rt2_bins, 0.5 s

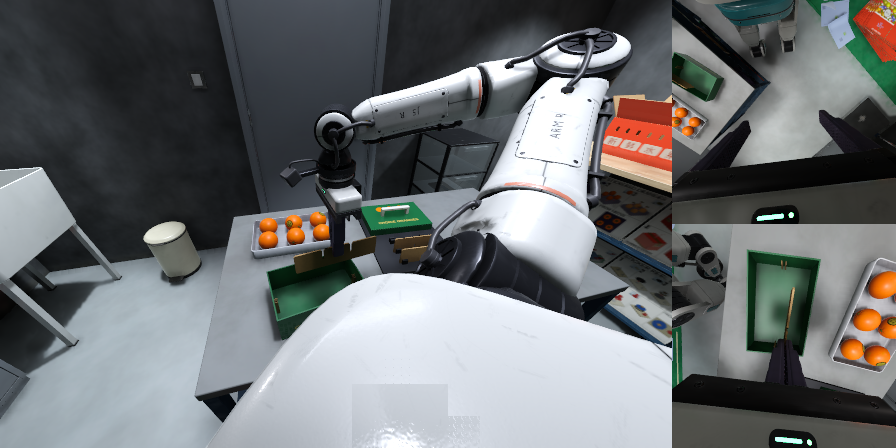R 274 -430 130, -1 -1 -100, 72 -70 1, 2. L 438 47 440, 0 0 -100, 0 100 0, 128. Base. Head -64 35. Camera 108 -79 476, 35 -73 -58, -90 -43 0

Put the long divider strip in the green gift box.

0 146 166 125 129 128 134 255 128 128 128 128 128 128 0 128 128 128 128 128
